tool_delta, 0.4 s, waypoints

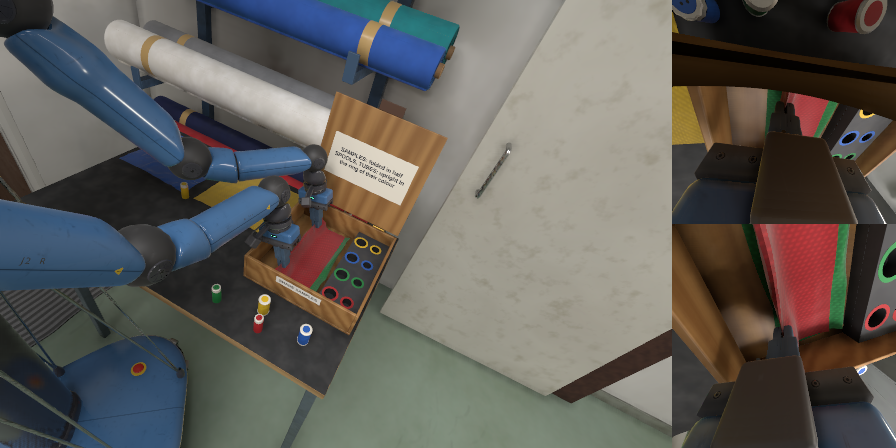R 12 696 576, 23 97 -10, 88 -25 -41, 2. L 97 698 754, 22 97 -11, 88 -25 -41, 2. Base. Camera 753, 15 67 73, 97 -22 0

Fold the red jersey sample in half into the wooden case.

R500487513506500500498 L500487513506500500498 B500500500
